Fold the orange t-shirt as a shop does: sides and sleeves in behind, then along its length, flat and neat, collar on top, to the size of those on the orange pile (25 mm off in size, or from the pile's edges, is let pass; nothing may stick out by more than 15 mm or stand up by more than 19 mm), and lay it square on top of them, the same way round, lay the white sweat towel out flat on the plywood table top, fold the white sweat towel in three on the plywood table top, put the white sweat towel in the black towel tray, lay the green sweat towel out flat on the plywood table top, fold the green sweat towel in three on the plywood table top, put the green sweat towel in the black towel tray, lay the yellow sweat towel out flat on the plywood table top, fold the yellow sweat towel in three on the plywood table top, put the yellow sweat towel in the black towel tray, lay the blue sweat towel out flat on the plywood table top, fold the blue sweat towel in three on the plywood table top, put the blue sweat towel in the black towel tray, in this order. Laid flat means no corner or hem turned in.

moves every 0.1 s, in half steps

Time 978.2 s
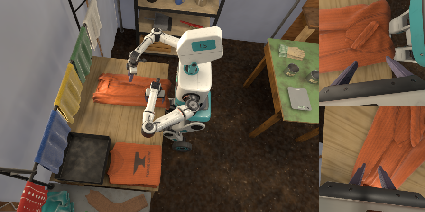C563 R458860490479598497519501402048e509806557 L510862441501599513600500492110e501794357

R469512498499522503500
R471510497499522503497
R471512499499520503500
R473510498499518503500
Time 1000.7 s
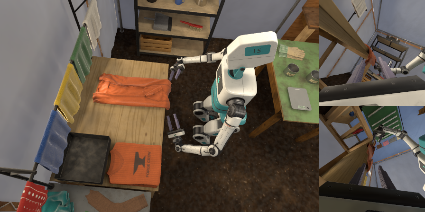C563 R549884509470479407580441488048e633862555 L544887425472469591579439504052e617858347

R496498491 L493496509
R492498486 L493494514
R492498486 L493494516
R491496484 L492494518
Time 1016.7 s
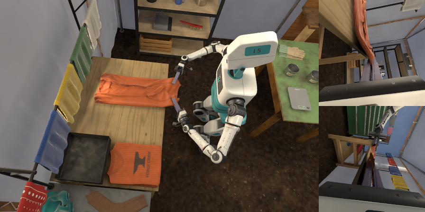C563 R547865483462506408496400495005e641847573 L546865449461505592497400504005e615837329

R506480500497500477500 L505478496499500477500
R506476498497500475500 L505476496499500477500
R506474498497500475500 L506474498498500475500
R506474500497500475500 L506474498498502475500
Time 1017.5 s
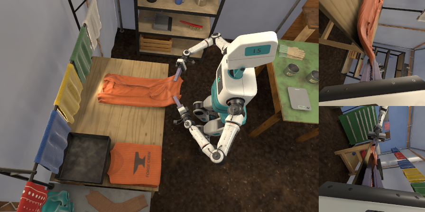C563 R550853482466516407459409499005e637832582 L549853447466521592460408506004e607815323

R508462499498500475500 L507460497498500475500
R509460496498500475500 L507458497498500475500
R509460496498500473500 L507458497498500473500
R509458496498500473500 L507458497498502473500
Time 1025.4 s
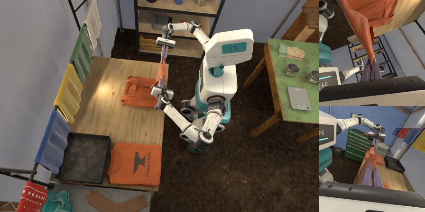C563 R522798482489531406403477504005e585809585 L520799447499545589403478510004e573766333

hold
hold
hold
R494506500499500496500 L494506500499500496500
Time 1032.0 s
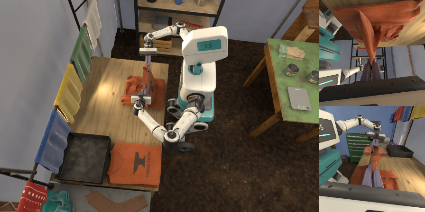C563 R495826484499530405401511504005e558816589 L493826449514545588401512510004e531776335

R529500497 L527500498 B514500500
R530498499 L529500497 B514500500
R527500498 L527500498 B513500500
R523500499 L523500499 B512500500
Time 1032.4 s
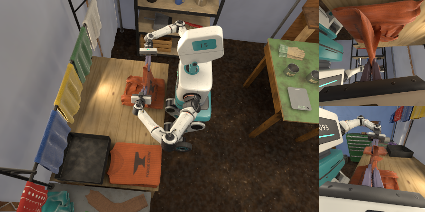C563 R495826484500530405401511504005e556814591 L493827449514545588401512510004e529777333

R522500500 L523500497 B511500500
R521500498 L521500498 B510500500
R518500497 L519500499 B509500500
R516500498 L516500498 B508500500
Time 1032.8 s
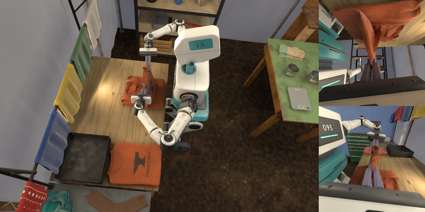C563 R495826484500530405401511504005e556812593 L493827449514545588401512510004e527778332

R514500498 L514500498 B507500500
R511500500 L511500500 B505500500
R509500501 L508500499 B504500500
L506498500 B503500500
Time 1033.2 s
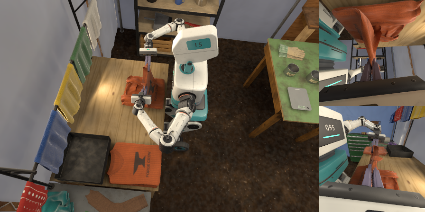C563 R495826484500530405401511504005e555811594 L493827449514545588401512510004e526778331

R504500499
L500500500
hold
hold
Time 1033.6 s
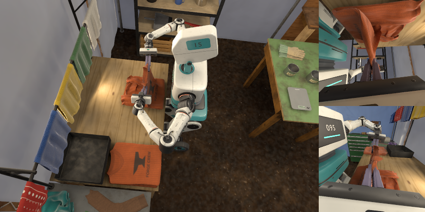C563 R495826484500530405401511504005e555811594 L493826449514545588401512510004e526778331

hold
R500500500
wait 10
R496504500499500498500 L496504500499500498500
R492510501500500496500 L492508501500500496500
R487512501500500496500 L487512501500500496500e486512503
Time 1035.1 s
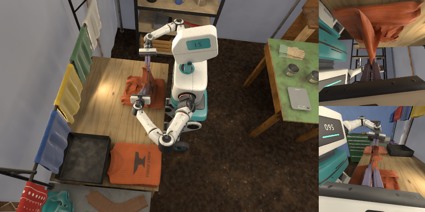C563 R494828484500530405401513504005e554812593 L491828449515545588401514510004e525778331

R486512502500500496500 L486514502500500496500e484516504
R486514502500500494500 L485514500500500494500e484514504
R483516500500500494500 L486514502500500494500e483510507
R481518501500500494500 L483516500500500494500e483508507
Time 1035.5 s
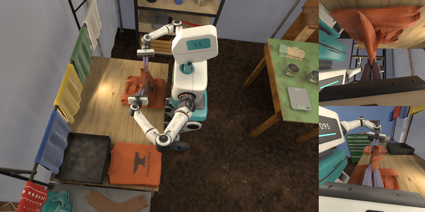C563 R490831484502530405402517504005e551814592 L488831449517544588402518510004e521781332

R481518501500500494500 L481518501500500494500e481512507
R481518501500500494500 L479518502500500494500e480518508
R481518501499500492500 L479518502499500492500e480520508
R479518502499500492500 L478520500499498492500
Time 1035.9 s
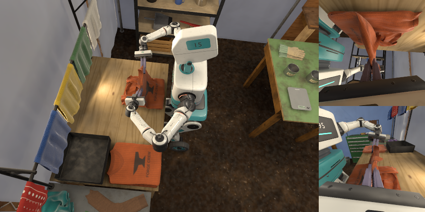C563 R486835485504529404403523503005e547818590 L484835450520543588403524510004e517785334

R479520502501502491500 L478520500499498492500
R479520502501502491500 L479520502499500492500
R477520503499500492500 L479518502499500492500
R477520503499500492500 L477518503501500491500
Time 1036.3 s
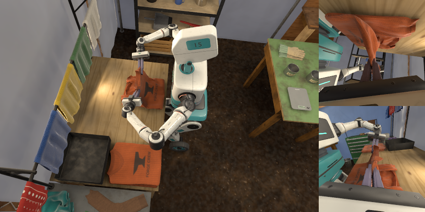C563 R481839485505528404404529503005e543821588 L479839450522543588405530510004e512786337

R479518502500500489500 L477520503500500489500
R479518502501500487500 L479518502499500487500
R479518502499500487500 L480518499498500486500
R479516502499500487500 L481518501499498487500
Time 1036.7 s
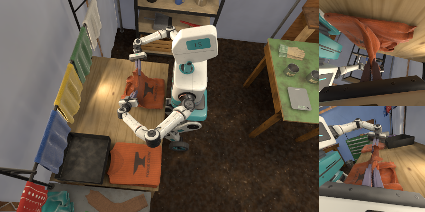C563 R477843486508527404407538503005e539824585 L474843450527540587408539510004e507788342

R481516501499500487500 L482516503498498490500
R481514501500502489500 L481514501498500490500
R484514502500502489500 L483514500500500489500
R484514502500500489500 L486514502500500489500
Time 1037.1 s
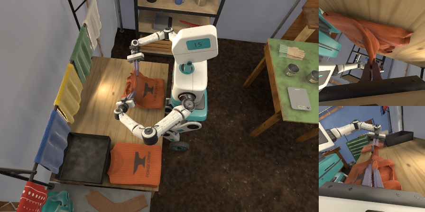C563 R473846486510526404411546503005e535826583 L471846450530539587412546509004e503790345

R486512502499500492500 L486512502498500490500
R487510501500500494500 L486510502499500492500
R490508502500500494500 L489508500500500494500
R494504500 L494504500
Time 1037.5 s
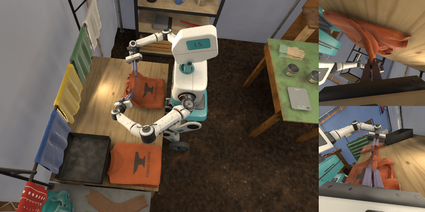C563 R470848486512525404414550503005e532827581 L468848451532538587415551509004e500792349

R497502499 L498502501
hold
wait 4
R500500500499500498500
hold
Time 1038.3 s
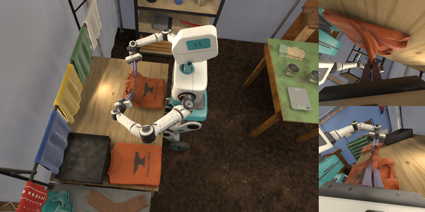C563 R470848486512525404414551503005e532828580 L468849451532538587415551509004e500792349

hold
hold
R496504501499500498500 L496504500500500496500
R492506501500500496500 L491506499500500494500
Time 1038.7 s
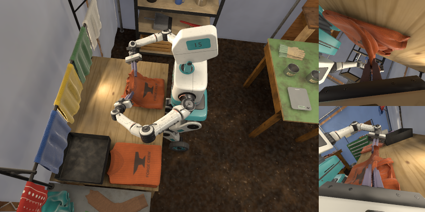C563 R470849486512525404415552503005e531828580 L467849451533537587416553509004e499793349

R489510500499498492500 L489510500500502494500
R489510500499498492500 L489510500501502491500
R487512501498500490500 L487512501500502489500
R487512501498498490500 L487512501500500489500
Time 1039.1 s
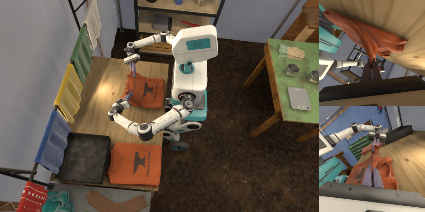C563 R467851486514523404418558501005e528829577 L465851451536535587419558510004e496795353

R486514502498498490500 L487514501500500489500
R486514502498498490500 L485516500500500489500
R486514502497500488500 L485516500500502489500
R484516502497500488500 L486516502500502489500
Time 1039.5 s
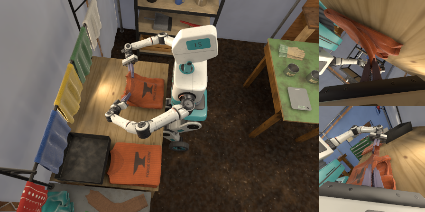C563 R464855487517519403423564499005e524831573 L462854451540531586425565511004e493799358

R486516502499498487500 L486516502501502487500
R486514502499498487500 L487516501501502487500
R487514501497498488500 L487516499501502487500
R489514500497498488500e485516474 L489514500499500487500
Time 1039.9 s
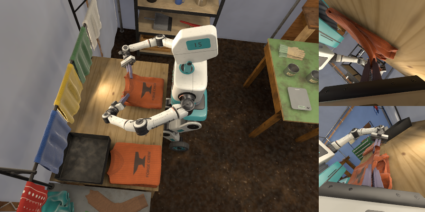C563 R461858487521516404430571497005e520833568 L459858451544527586432572513004e490804364

R489514500498498490500 L489512500500500489500
R492514501499498492500 L491512499501502491500
R492510501499500492500 L492510501501502491500
R492508501499500492500 L494508502501502491500
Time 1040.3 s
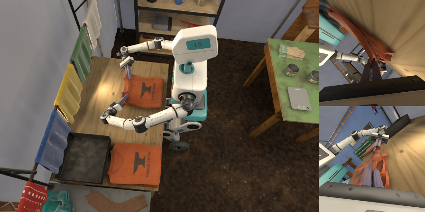C563 R459860487522513403435576495005e517835564 L457860451546523586437577513004e488809370

L496504501
hold
hold
R500502500
L499500498
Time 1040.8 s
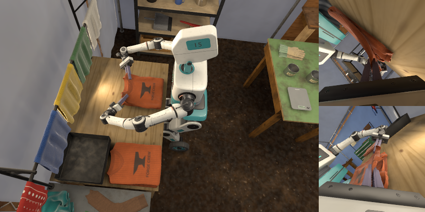C563 R459861487523513404436576495005e516835562 L456861451547522585438577514004e487810371

hold
hold
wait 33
R500502500498500501508 L500502500500500500508
R500502500498500501525 L497502499500498500525
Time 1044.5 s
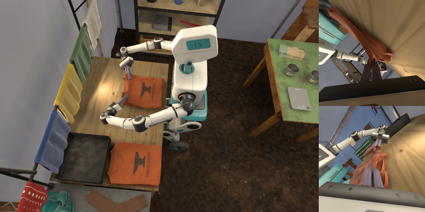C563 R459861487523513403435576495005e516835562 L456861451547522585438577514004e487810371

R497500499 L496498500
R494496500500500500514 L494494500501500502518
R489496500 L490496502501500502500
R486498502500502500500 L486500502500496500500
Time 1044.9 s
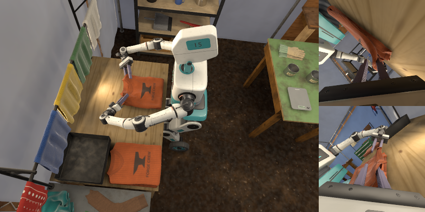C563 R457861487523512403435576495031e515835561 L455860451546522586437577514031e487811372

R481500501500504500500 L481502501
R477500501500504500500 L477500501500494500500
R473500502500504500500 L473502502500494500500
R473500502501506502500 L472502500500494500500
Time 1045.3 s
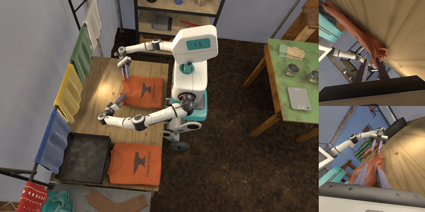C563 R453861487520512403435576496031e512834558 L450860451543522588437577511031e487812375

R471500503501508502500 L473500502499492503500
R471500503499508503500 L470500501499488503500
R472500505500510504500 L469500498499488503500
R473502507501510504500 L471500497501488504500
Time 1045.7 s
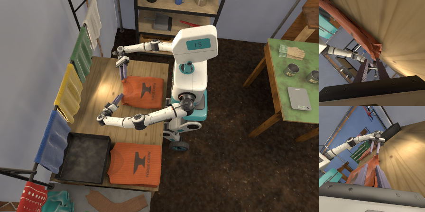C563 R446861488514513402434575500031e510834556 L444861451536524590435576506031e486813376

R475500508501508504500 L475498497500490506500
R477498507500506506503 L478500494500490506503
R480498510501506508500 L478498494499492509500
R483494511502506510500 L482494492500494511500
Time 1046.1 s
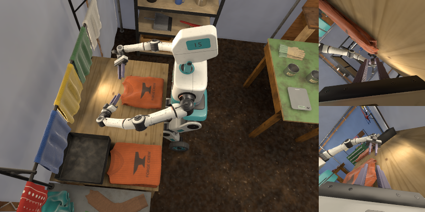C563 R442861490508514401431572504031e509833555 L439860450528525593431573501031e487813374

R486490512503504512500 L484490492500496511500
R487488512501504513500 L487488488500496511500
R490490513500502511500 L488488487499496509500
R493490514501502508500 L491488489499496509500
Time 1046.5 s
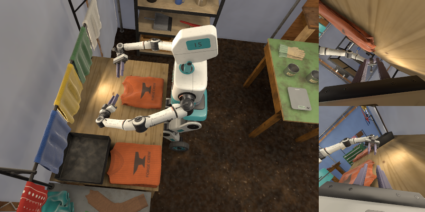C563 R439858493504515401425565507034e509832556 L436858448523527593426567499034e488810371

R492488512501502508500 L491490489499496509500
R494490511500502506500 L492490490500498506500
L496494495
R499498503501500502500
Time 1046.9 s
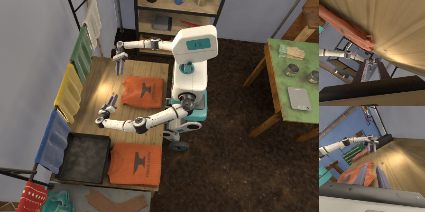C563 R437856495502516401422562508034e510831558 L434856446520528594423564498034e488808368

hold
hold
R503498501505498502503 L501498497495502504503
R503494503510494504507 L502494495490506508507e496474501
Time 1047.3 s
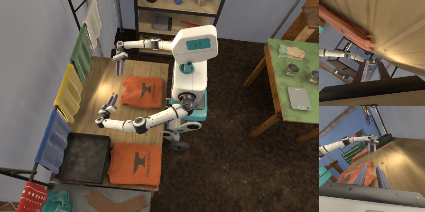C563 R438856495503518402421561509034e510830558 L434856446521529593422563497034e488808368

R503490503514492507500 L502490495489508509500
R505490502514492507511 L506490498489508509504
R508492503516492507500 L507492497487510510500
R510490504518490508505 L509492494487510512505
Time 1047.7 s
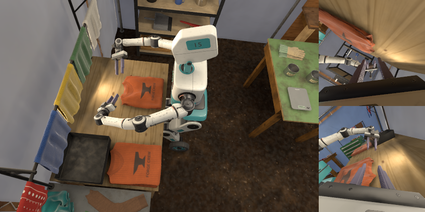C563 R439854496507528404418556510045e509826560 L435854445524539589418557497045e488801368

R510490504519490510500 L510492494486510512500
R512492504519488510505 L512492493483512511505
R516492502520488511500 L515492494483512511500
R516494502522488511506 L517494495484512513506
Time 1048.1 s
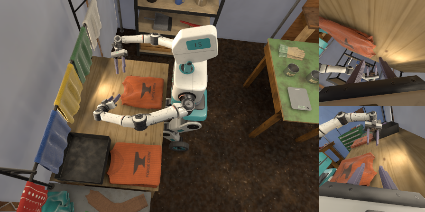C563 R442852496513543410413547510055e508821562 L438852444527552581413549498055e488794368

R519494503522488511500 L519494493482514514500
R522494500522486511506 L521494494480514515506e506468493
R524494501524486512500 L522496495480514515500
R524494501524486512506 L524494495480514515506
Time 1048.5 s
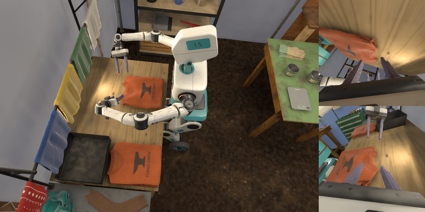C563 R446851497516559421408538509067e509816565 L442851442528565570408539501067e490786366

R526496500524486512500 L526496494480514515500
R528498500524486512506 L526498496480514515506
R530498499524486512500 L528498495481516516500e511466496
R530498499524486512507 L531498496481516516508e510466498
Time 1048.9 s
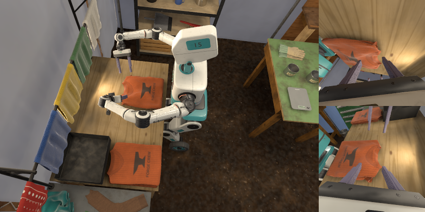C563 R452850497518574435404528505079e510812567 L448850441527578556404528506079e492778366

R532500498526486511500 L531500496480514515500e510470498
R532502498526484511508 L532502498478514515507e510476498
R535504497524484512500 L533504497480516515500
R539504495524486512507 L538506498480516515508
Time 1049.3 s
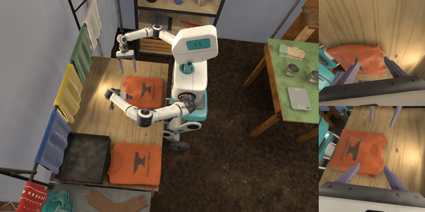C563 R459851496517586452402518499094e510807569 L455851441522589541403519513094e494772365

R541506494524486512500 L542506498480514515500
R543508494522486511507 L544508497482514514506e512468504
R544510491522488511500 L544510497482514514500e510474504
R544512491522488511506 L544512497482512514506e513470510
